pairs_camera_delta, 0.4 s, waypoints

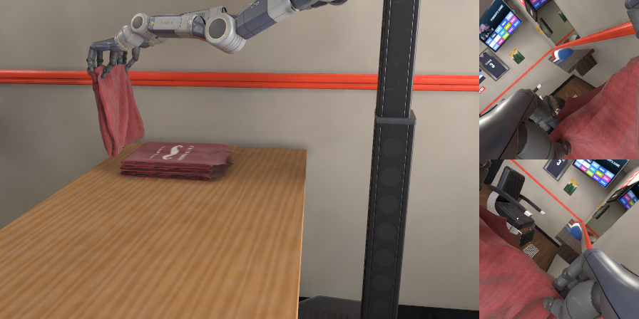R -433 -343 1774, -39 88 26, -92 -38 -12, 3, tips 21 31 124, 22 51 126, 3 48 126, -13 48 122, -27 49 110. L -463 -289 1586, -38 85 36, 87 47 -18, 3, tips 14 -29 124, 21 -48 125, 4 -47 125, -13 -47 122, -28 -49 109. Base. Camera 1309, 0 -96 -28

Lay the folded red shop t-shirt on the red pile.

R: position x=+4 y=+29 z=+7 rotation rx=+0.0 ry=+0.0 rz=-0.2 grip=-3 thumb thumb_x=-2 thumb_y=+36 thumb_z=-17 index index_x=-3 index_y=-23 index_z=-11 middle middle_x=+2 middle_y=-11 middle_z=-7 ring ring_x=+0 ring_y=+0 ring_z=+0 little little_x=+0 little_y=+0 little_z=+0 | L: position x=+3 y=+29 z=+7 rotation rx=+0.0 ry=-0.2 rz=-0.3 grip=-3 thumb thumb_x=+6 thumb_y=-36 thumb_z=-16 index index_x=-2 index_y=+19 index_z=-10 middle middle_x=+1 middle_y=+10 middle_z=-5 ring ring_x=+0 ring_y=+1 ring_z=+0 little little_x=+0 little_y=+0 little_z=+0 | base forward=+0 left=+0 turn_left=+0.0
